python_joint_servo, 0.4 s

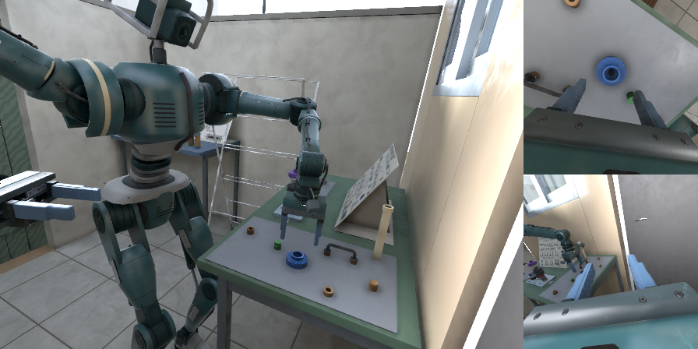R joints -4 126 -66 129 69 73 4, 320 -362 267, 82 57 -4, 57 -82 0, 56. L joints 88 21 -109 82 92 -70 -6, 496 83 71, -2 -1 -100, -92 -39 2, 80. Torso joints 406. Base. Camera 759 -516 458, -53 79 -31, 82 57 7
right.servo_j([-0.074, 2.205, -1.148, 2.260, 1.209, 1.275, 0.068])
right.gripper.move(0.056)
left.servo_j([1.541, 0.372, -1.909, 1.437, 1.613, -1.216, -0.112])
left.gripper.move(0.080)
torso.move(0.406)
base.move(0.000, 0.000, 0.000)

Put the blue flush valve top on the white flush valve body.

right.servo_j([-0.075, 2.204, -1.148, 2.259, 1.209, 1.276, 0.068])
left.servo_j([1.521, 0.341, -1.905, 1.398, 1.600, -1.204, -0.110])
